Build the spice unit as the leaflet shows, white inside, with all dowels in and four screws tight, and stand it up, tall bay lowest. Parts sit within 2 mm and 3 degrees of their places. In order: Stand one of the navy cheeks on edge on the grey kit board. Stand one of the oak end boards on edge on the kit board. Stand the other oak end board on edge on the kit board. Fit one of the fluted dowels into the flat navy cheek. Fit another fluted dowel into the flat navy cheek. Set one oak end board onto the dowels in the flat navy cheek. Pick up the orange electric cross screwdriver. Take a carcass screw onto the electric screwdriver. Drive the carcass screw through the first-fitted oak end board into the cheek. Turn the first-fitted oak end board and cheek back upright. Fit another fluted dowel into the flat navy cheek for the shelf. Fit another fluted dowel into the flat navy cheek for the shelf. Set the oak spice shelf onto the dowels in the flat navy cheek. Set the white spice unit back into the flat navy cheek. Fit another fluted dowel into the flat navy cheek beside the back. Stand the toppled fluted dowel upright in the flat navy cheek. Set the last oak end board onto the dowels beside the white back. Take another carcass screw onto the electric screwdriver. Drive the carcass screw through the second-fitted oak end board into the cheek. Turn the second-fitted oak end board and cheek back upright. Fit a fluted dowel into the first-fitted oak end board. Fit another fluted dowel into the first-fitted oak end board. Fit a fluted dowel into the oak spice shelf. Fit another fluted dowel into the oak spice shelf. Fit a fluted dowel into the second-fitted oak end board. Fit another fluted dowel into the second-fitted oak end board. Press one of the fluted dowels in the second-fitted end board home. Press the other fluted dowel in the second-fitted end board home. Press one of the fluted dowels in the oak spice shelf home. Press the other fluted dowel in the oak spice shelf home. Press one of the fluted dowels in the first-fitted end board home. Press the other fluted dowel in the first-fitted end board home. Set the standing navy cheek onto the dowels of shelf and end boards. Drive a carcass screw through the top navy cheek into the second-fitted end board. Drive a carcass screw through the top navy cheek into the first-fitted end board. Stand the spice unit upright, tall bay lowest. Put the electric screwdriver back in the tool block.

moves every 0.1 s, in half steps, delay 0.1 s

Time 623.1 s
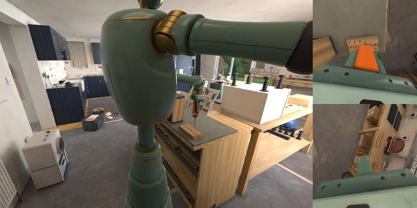C519 R664528326553579469570439462000e570495314 L576592483500600500508500400042e513525518

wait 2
L498506498
L498510498
L498512498
L498512500
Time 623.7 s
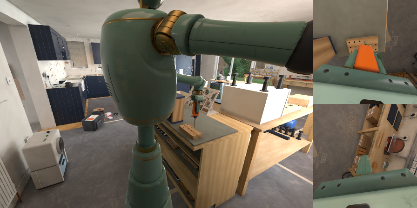C519 R664528326553579469570439462000e570495314 L575593482500600500508500400042e513525517

hold
hold
hold
L500506500
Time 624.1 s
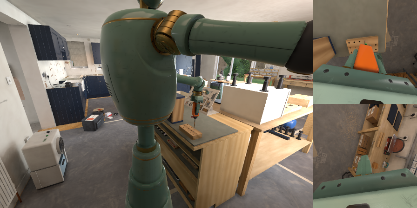C519 R664527326553579469570439462000e570495314 L575595482500600500508500400042e513526517

L500508500
L498510500
hold
L498512502
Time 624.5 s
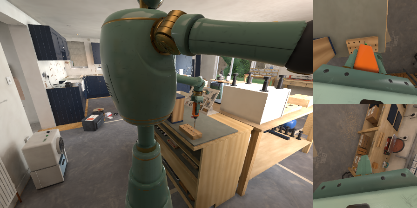C519 R664527326553579469570439462000e570495314 L576595482501600500508500400042e513526517

hold
L496508500
hold
L498510500
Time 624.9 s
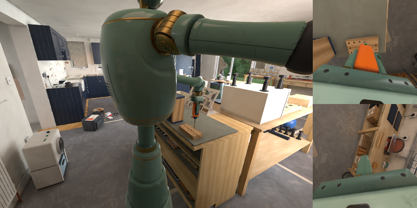C519 R664527326553579469570439462000e570495314 L575595482501600500508500400042e513526517

hold
hold
hold
hold
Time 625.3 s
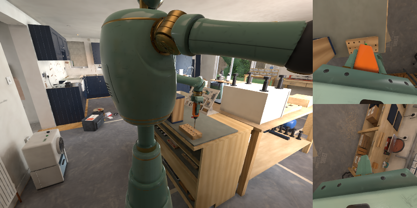C519 R664527326553579469570439462000e570495314 L576595482501600500508500400042e513526516

hold
L496502502
L496492502
L498476500
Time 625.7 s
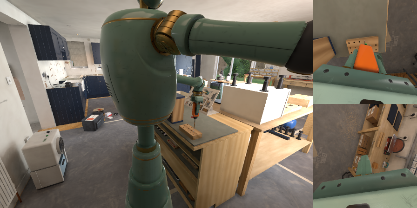C519 R664528326553579469570439462000e570495314 L575595483500600500508500400042e513526517

L500460500
L500448498
R498504500 L500444500
L500448500
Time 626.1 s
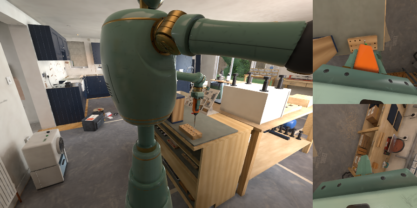C519 R664527326553579469570439462000e570495314 L575586482501600500508500400042e514523519

L500460500
L498478500
hold
hold
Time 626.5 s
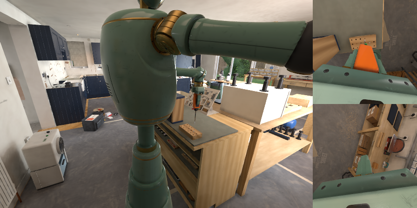C519 R664528326553579469570439462000e570495314 L575578482500600500508500400042e515518522

hold
L496486506
L493466512
L486440521
L482418529
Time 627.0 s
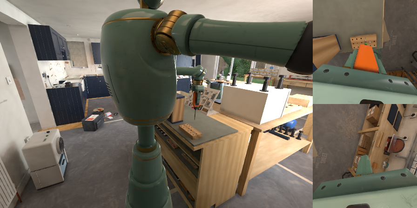C519 R664528326553579469570439462000e570495314 L575574484501600500508500400042e515516524

L477406534
L475402536
L475402540
L473408548
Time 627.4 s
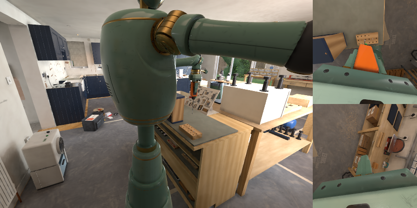C519 R664528326553579469570439462000e570495314 L570555491501600500508500400042e512504534

L466414558e463446541
L461420565
L461426571
L461436571
